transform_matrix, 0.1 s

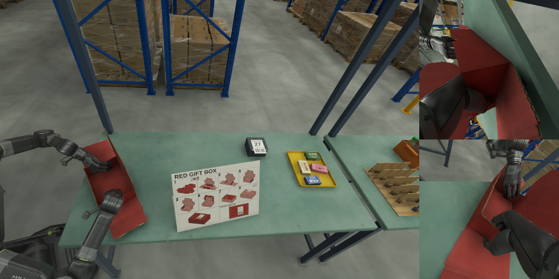R 494 -197 27, 4 0 -100, 1 100 0, 12, tips 15 35 123, 22 62 125, 3 62 125, -13 60 121, -28 63 109. L 536 54 25, 75 9 -66, 1 99 15, 0, tips 15 -41 123, 21 -54 126, 3 -51 123, -12 -49 120, -27 -50 108. Base. Camera 539 -802 1014, 45 54 -71, 82 -56 9
right matrix: -0.999 0.015 0.039 0.494 0.015 1.000 0.004 -0.197 -0.039 0.005 -0.999 0.027; gripper: 0.012; thumb: 0.015 0.035 0.123; index: 0.022 0.062 0.125; middle: 0.003 0.062 0.125; ring: -0.013 0.060 0.121; little: -0.028 0.063 0.109
left matrix: -0.665 0.010 0.746 0.536 0.116 0.989 0.091 0.054 -0.737 0.147 -0.659 0.025; gripper: 0.000; thumb: 0.015 -0.041 0.123; index: 0.021 -0.054 0.126; middle: 0.003 -0.051 0.123; ring: -0.012 -0.049 0.120; little: -0.027 -0.050 0.108
base: 0.000 0.000 0.000

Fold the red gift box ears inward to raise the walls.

right matrix: -0.999 0.015 0.039 0.494 0.015 1.000 0.005 -0.197 -0.039 0.006 -0.999 0.029; gripper: 0.015; thumb: 0.015 0.033 0.124; index: 0.021 0.063 0.126; middle: 0.004 0.062 0.125; ring: -0.013 0.063 0.121; little: -0.028 0.065 0.109
left matrix: -0.679 0.010 0.734 0.537 0.123 0.987 0.100 0.055 -0.724 0.158 -0.672 0.013; thumb: 0.021 -0.078 0.101; index: 0.019 -0.027 0.113; middle: 0.004 -0.044 0.120; ring: -0.011 -0.047 0.119; little: -0.026 -0.050 0.108
